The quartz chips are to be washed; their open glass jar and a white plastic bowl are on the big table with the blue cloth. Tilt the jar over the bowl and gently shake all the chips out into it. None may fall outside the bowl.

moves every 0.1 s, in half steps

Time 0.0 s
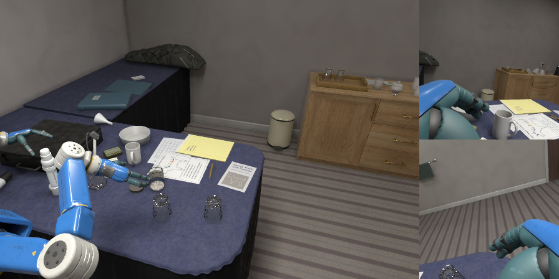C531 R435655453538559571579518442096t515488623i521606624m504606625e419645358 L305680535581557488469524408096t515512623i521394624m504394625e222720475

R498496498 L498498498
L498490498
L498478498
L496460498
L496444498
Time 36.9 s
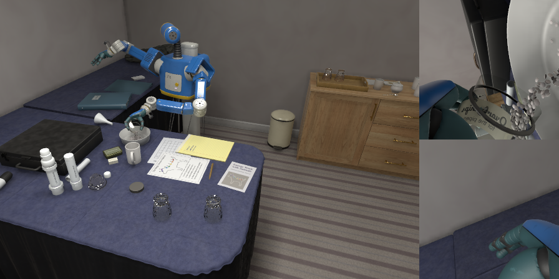C531 R287655783445559441438518577096t515488623i521606624m504606625e327645870 L384718647512546412597512520061t516491624i521416625m504413625e485701692

L496486498489506482500e490476488
L496492502492506486500
L497504514496504490500
L500500508
L504488494
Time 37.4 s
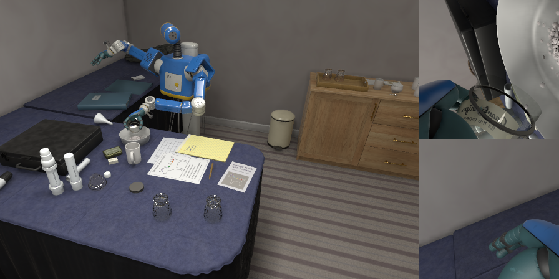C531 R287655783445559441438518577096t515488623i521606624m504606625e327645870 L383717648513541410599503516061t516491624i521416625m504413625e483698691

L504492496
L500504508
L502500506498500500500
L504490494
L504494498
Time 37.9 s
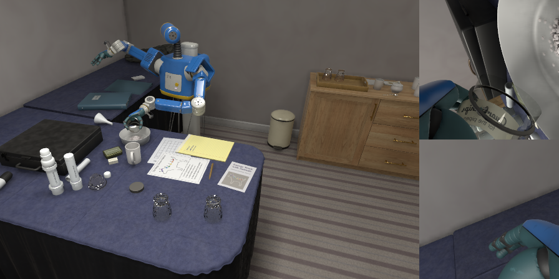C531 R287655783445559441438518577096t515488623i521606624m504606625e327645870 L383716647513540409599504516061t516491624i521416625m504413625e483698691

L500506510
L501508514
hold
hold
hold
L504496502502500504500
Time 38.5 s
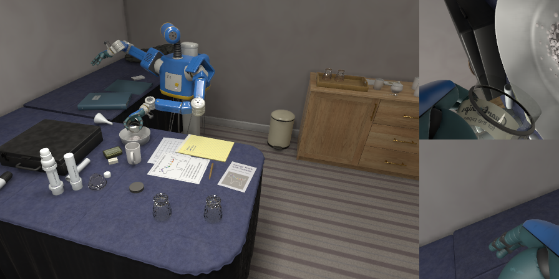C531 R287655783445559441438518577096t515488623i521606624m504606625e327645870 L383718649513540409599504516061t516491624i521416625m504413625e483699691

L504492502506498508500
L506488500509494516500
L508482500511492522500
L508480500515490525500
L510476500517488529500
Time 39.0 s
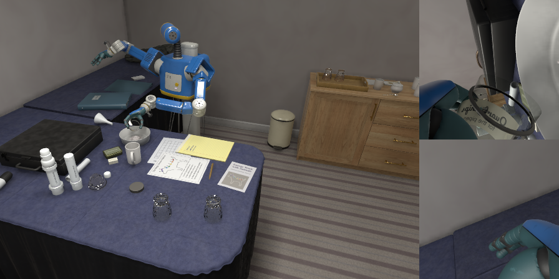C531 R287655783445559441438518577096t515488623i521606624m504606625e327645870 L384715648511550414596517523061t516491624i521416625m504413625e484701692

L510478500519488531500
L510476500519488533500e508510506
L512478498519488533500
L512476498517486533500
L514480499519486531500
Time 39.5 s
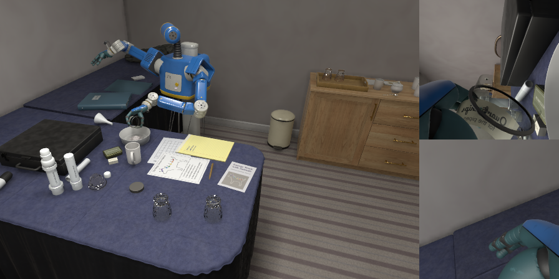C531 R287655783445559441438518577096t515488623i521606624m504606625e327645870 L385711648504566425585538537061t516491624i521416625m504413625e486704694

L518482499519488531500
L522484499519488533500
L526488499517488533500
L528492499517488533500
L530494499517488531500
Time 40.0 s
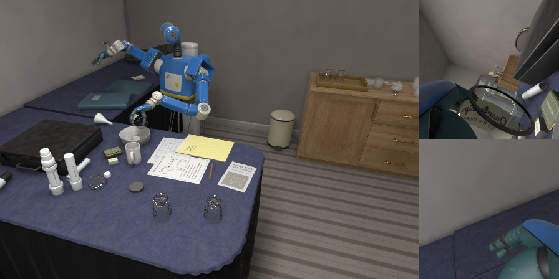C531 R287655783445559441438518577096t515488623i521606624m504606625e327645870 L390709648491576436567552553061t516491624i521416625m504413625e490710698

L532496499519486533500e525524519
L532496499519486533500
L534496499517488533500
L532496499517488531500
L532496499519488531500
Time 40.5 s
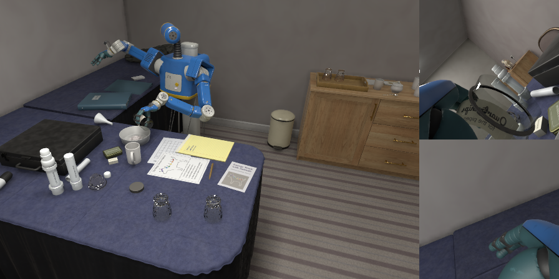C531 R287655783445559441438518577096t515488623i521606624m504606625e327645870 L397709648475581447545558568061t516491624i521416625m504413625e496716704

L532498499519488531500
L534498501517488533500
L534498501517486533500
L532498499519486533500
L532498499519488531500e513524528
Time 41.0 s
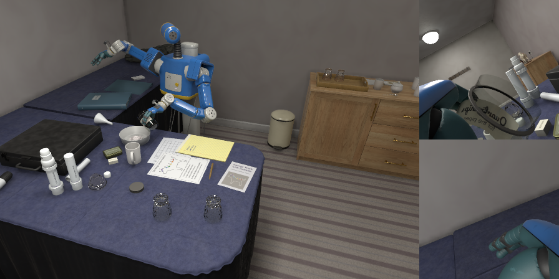C531 R287655783445559441438518577096t515488623i521606624m504606625e327645870 L404709648457579456520555581061t515491624i521416625m504413625e500724712

L532502499517488531500e513524532
L532504501517488531500e511526536
L532508501517486533500e508530542
L532512501519486533500
L532514499517488533500
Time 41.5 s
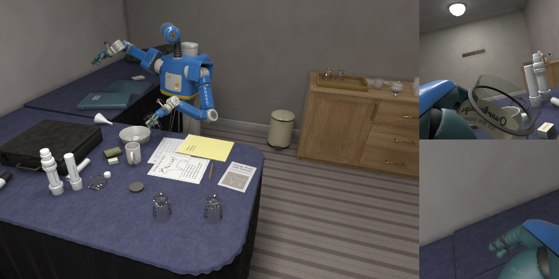C531 R287655783445559441438518577096t515488623i521606624m504606625e327645870 L410711648442572462499546589061t515491624i521416625m504413625e503731721

L530516501517488533500
L530518501517488533500
L530520501517486533500
L530520501519486531500
L530520501519488533500
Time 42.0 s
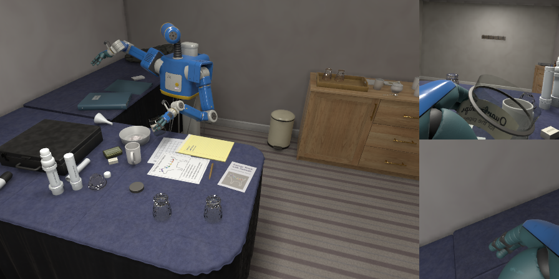C531 R287655783445559441438518577096t515488623i521606624m504606625e327645870 L417716648426558465477526594061t515491624i521416625m504413625e502738734

L530520501517488533500
L530522501517488533500e496518546
L530522501517488531500e496516544
L526526501517488529500e494514544
L520540501513490524500e492514544
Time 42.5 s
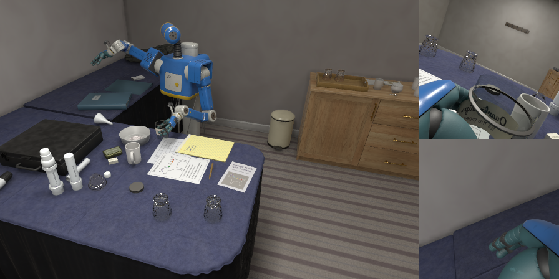C531 R287655783445559441438518577096t515488623i521606624m504606625e327645870 L423722648416541465463504593061t515491624i521416625m504413625e501742745

L514552501509494516500
L510552502
L506544502
L502536502
L502530502
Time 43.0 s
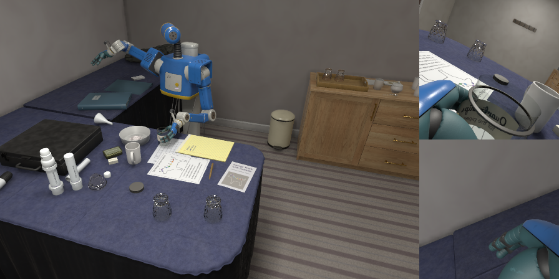C531 R287655783445559441438518577096t515488623i521606624m504606625e327645870 L424734648415538464461500592061t515491624i521416625m504413625e501744753

L502516502
hold
hold
L502500500t501482499i500511500m500507500
L502500500500500502500t499500500i500501500m500501500
Lt500502500i500498500m500498500
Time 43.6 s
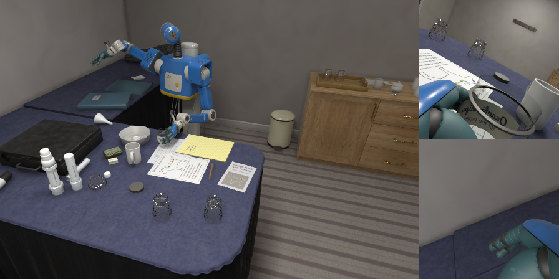C531 R287655783445559441438518577096t515488623i521606624m504606625e327645870 L424735649415537464461500592064t516492624i521415625m504412625e501745754

Lt500503500i500496500m500496500
Lt500510500i500490500m500490500
Lt500516500i499482500m500482500
Lt500514500i500487500m500486500
Lt500509499i500495500m500494499
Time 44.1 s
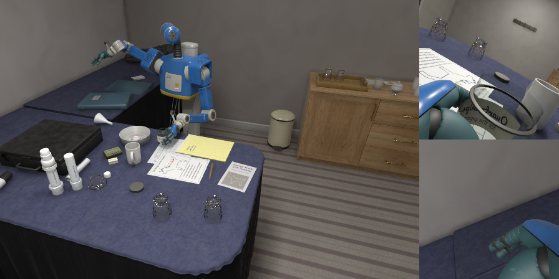C531 R287655783445559441438518577096t515488623i521606624m504606625e327645870 L424736649414537464461500592096t515510624i521397625m504395625e501745754

Lt500502500i500499500
Lm500501500
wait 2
L504492502t500502499i500499499m500498500
L510486504500498500500
L520474509i500498499
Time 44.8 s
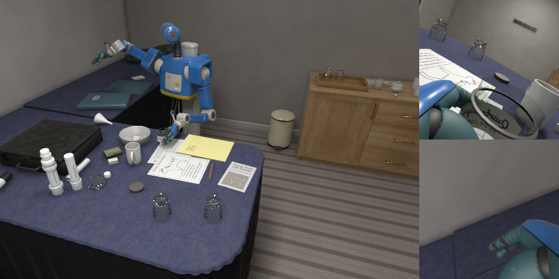C531 R287655783445559441438518577096t515488623i521606624m504606625e327645870 L424735649415537464461500592096t516512623i521397625m504394625e501745754

L532462513
L545450518i500496499
L555442522
L563436526e560482500
L569436528
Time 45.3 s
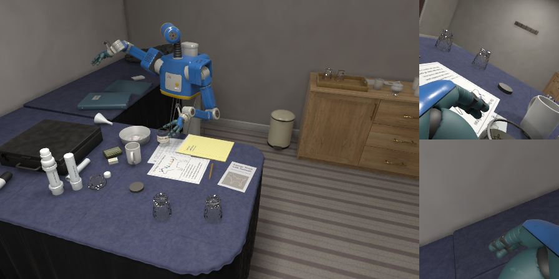C531 R287655783445559441438518577096t515488623i521606624m504606625e327645870 L435723653415537463460500592096t515513623i521394624m504394625e510743755

L565442528
L557450524
L545460518
L530472513
L518484507
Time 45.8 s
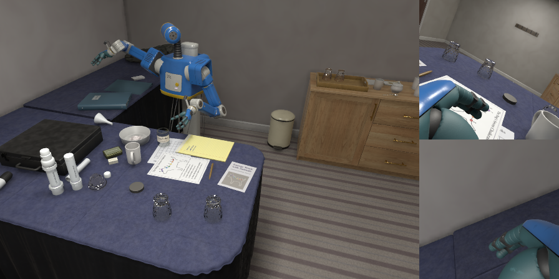C531 R287655783444559441438518577096t515488623i521606624m504606625e327645870 L447712659415537463460500592096t515513623i521394624m504394625e521738756

hold
L504496502
hold
hold
hold
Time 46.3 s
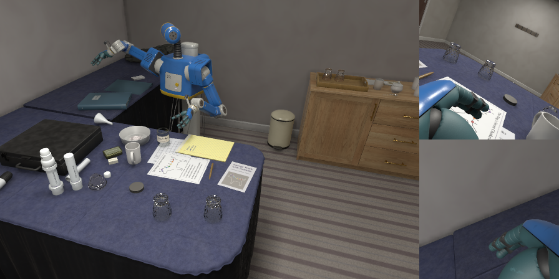C531 R287655783445559441438518577096t515488623i521606624m504606625e327645870 L448711659415537463460500592096t515513623i521394624m504394625e522738757

hold
hold
hold
hold
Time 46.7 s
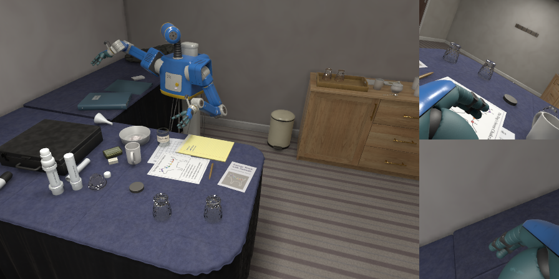C531 R287655783445559441438518577096t515488623i521606624m504606625e327645870 L448711659415537463460500592096t515513623i521394624m504394625e522738757

hold
hold
hold
hold
hold
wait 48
done
